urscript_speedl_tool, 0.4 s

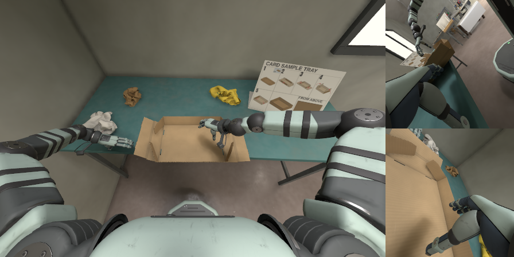R 74 562 367, -13 98 12, -71 -18 68, 81, tips 13 -10 103, 18 88 105, 3 89 105, -11 90 102. L -389 646 315, 26 97 0, -97 26 2, 81, tips 12 32 89, 18 -110 90, 3 -111 91, -11 -111 88. Base. Head 0 55. Camera 1467, 0 82 57, 100 0 0

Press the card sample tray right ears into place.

speedl(in_tool([-0.103, -0.072, -0.042, -0.50, -0.06, 0.91]), a=5) # right
rq_move(0) # right
set_thumb([0.000, 0.000, 0.000]) # right
set_index([0.000, 0.000, 0.000]) # right
set_middle([0.000, 0.000, 0.000]) # right
set_ring([0.000, 0.000, 0.000]) # right
speedl(in_tool([0.000, 0.000, 0.000, 0.00, 0.00, 0.00]), a=5) # left
rq_move(0) # left
set_thumb([0.000, 0.000, 0.000]) # left
set_index([0.000, 0.000, 0.000]) # left
set_middle([0.000, 0.000, 0.000]) # left
set_ring([0.000, 0.000, 0.000]) # left
set_base([0.000, 0.000, 0.000])
set_head([0.00, 0.00])
